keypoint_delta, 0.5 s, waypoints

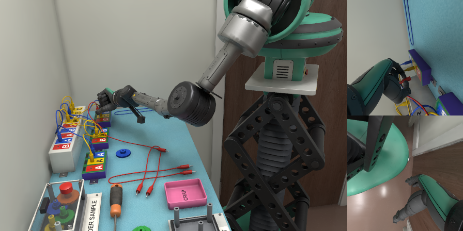R 457 869 1138, 64 73 -24, -63 68 37, 96, tips 15 -12 123, 21 106 124, 4 106 125, -13 107 122, -28 104 102. L -317 452 1043, -89 45 4, -2 3 -100, 1, tips 18 -34 106, 19 -55 108, 7 -45 62, -10 -43 56, -22 -42 51. Base. Camera 1319, -1 42 91, 100 3 0

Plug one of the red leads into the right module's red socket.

Rt500500500i500500500m500500500r500500500 L500502499500499505500499496t500499499i501504497m500501502r500501502l501500500 B500500500
